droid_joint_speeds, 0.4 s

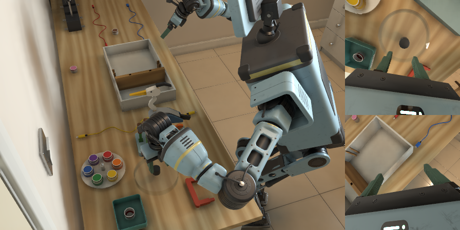R joints 91 60 -42 111 -123 90 43, 587 -367 172, 58 -5 -81, -9 -100 0, 110. L joints 81 72 -40 111 84 -105 164, 446 427 99, 0 0 -100, -75 -66 0, 54. Torso joints 358. Base. Camera 249 1140 1079, 14 -70 -70, -98 -20 0

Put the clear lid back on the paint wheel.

[0.00, 0.00, 0.00, 0.00, 0.00, 0.00, 0.00, 0.00, 0.00, 0.00, 0.00, 0.00, 0.00, 0.00, 0.00, 0.51, 0.000, 0.000, 0.022, -0.082]
